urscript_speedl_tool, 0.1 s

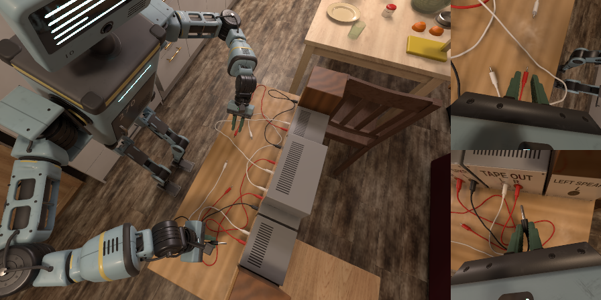R -64 752 20, 49 87 -3, -5 0 -100, 13. L 35 803 505, -16 86 -48, -94 1 34, 22. Base. Camera 844, -2 90 44, 100 2 0

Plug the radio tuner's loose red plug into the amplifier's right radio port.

speedl(in_tool([-0.020, 0.214, 0.016, -0.40, 0.06, 0.60]), a=5) # right
rq_move(254) # right
speedl(in_tool([-0.011, -0.001, 0.008, -0.02, 0.01, 0.09]), a=5) # left
rq_move(204) # left
set_base([0.000, 0.000, 0.00])
